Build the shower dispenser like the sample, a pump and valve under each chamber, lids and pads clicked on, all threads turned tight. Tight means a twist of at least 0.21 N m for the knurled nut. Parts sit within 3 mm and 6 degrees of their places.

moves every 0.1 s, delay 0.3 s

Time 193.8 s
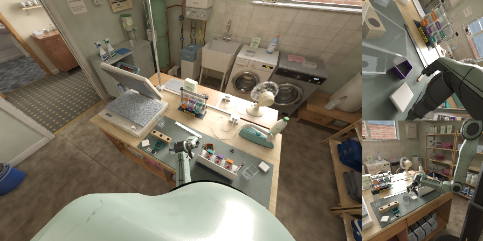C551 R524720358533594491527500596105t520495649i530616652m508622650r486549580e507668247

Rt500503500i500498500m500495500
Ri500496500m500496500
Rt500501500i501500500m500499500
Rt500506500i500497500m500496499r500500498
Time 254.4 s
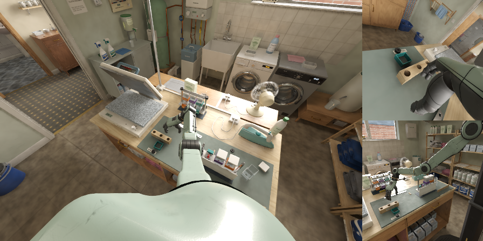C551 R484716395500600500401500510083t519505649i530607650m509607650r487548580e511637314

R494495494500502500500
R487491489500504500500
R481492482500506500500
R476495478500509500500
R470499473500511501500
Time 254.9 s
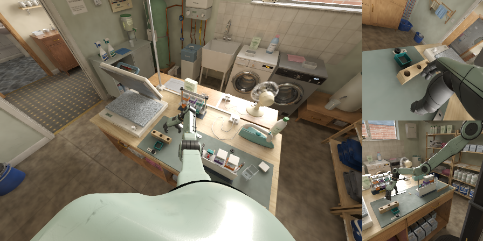C551 R482715394500600500401500512083t519505649i530607650m509607650r487548580e510642309

R466500470500512501500
R466505469499511500500
R468509472499510500500
R474513477500509501500
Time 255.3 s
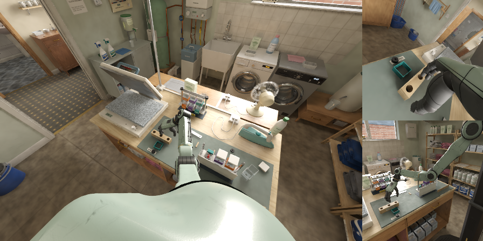C551 R471713384500600500404500526083t519505649i530607650m509607650r487548580e505654292

R480515482500507501500
R487515488500505500500
R493512494
R497507497500501501500
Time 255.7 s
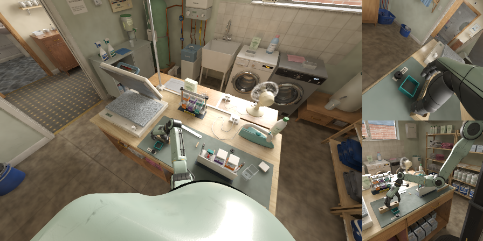C551 R458717373500600500409500541083t519505649i530607650m509607650r487548580e502661279

hold
hold
R500500500
hold
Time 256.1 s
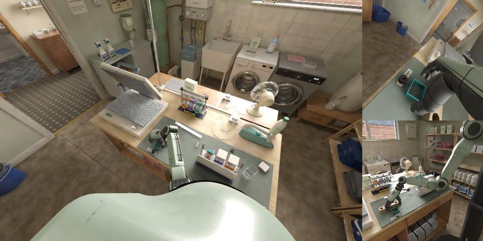C551 R455721370500600500410500544083t519505649i530607650m509607650r487548580e501662277

hold
R499504500i500498500m500499500
R499509500500499499500t500504500i500495500m500495500
R500513500t500505500i500494500
R500513500i500494500m500495500
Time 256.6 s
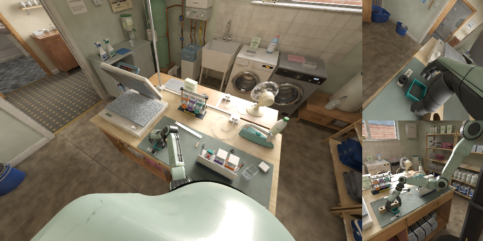C551 R455722370499600500410500544083t519505649i530607650m509607650r487548580e501661277

R500511500t500504500i500494500m500495500
R500507500t500504500i500495500m500495500
Rt500504500i500495500m500495500
Rt500504500i500495500m500495500
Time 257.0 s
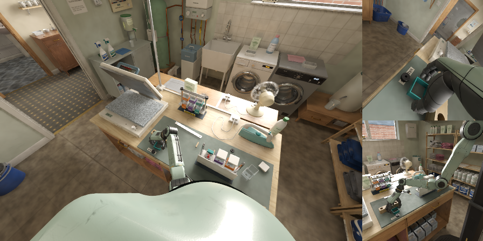C551 R455727370500600500410500543072t519509649i530600650m509601650r487548580e501661278

R500500500t500504500i500495500m500495500
Rt500504500i500495500m500495500
Rt500504500i500495500m500494500
Rt500504500i500495500m500494500
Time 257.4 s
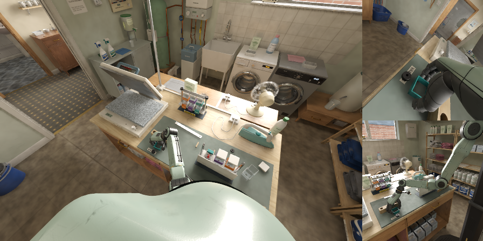C551 R455728370500600500410500543061t520514649i530593650m509595650r487548580e501661278

Rt500501500i501500500m500499500
Rt500507500i500499500m500498499r500500499
R500497500t501514498i499496499m499496498r500500496
R500494500t501517498i499493499m499493498
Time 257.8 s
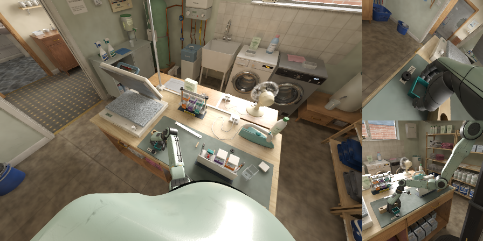C551 R455728370500600500410500543055t519516649i531589650m509589650r487548580e501661278

R500491500t501515498r500500496
R500490499t501516498i500490499m500490498r500500497
R500494500r500500497
R500498500m500491498r500501497
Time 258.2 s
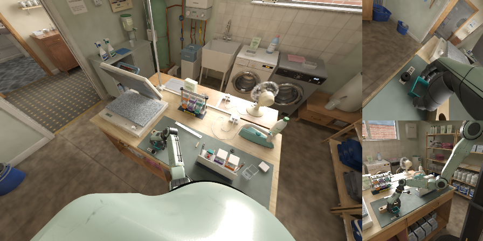C551 R455726370500600500410500543053t520518649i530590650m508590650r487548575e501661277

hold
Rr500501497
R501499499500501500500
R507492497500503500500r500501497
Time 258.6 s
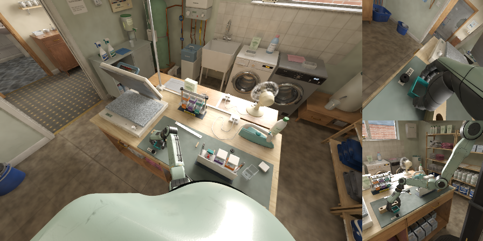C551 R455724370500600500410500543052t520518649i531589650m508589650r487549572e501661277

R514485495500505500500
R522478493500508500500
R529475490500510500500r500502499
R536470487500513500500
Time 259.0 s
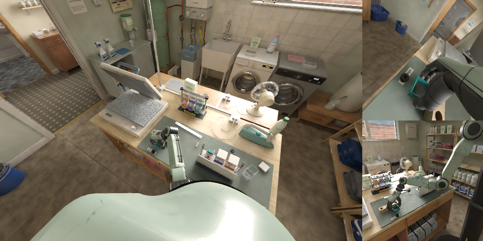C551 R458721369500600500412500547052t520518649i531589650m508589650r487550568e502662274

R541467485500515500500
R543465485500516500500
R544464485499517500500
R545464484499517499500
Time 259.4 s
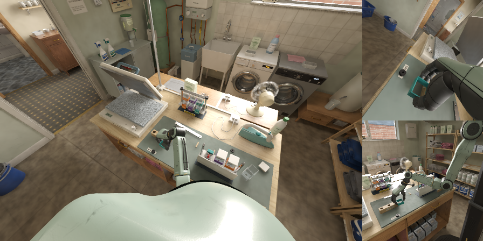C551 R471710364500600501421499561052t520518649i531589650m508589650r487552567e505665266

R546464484499517499500
R546464484499517499500
R545464484499517499500
R545463485499517499500
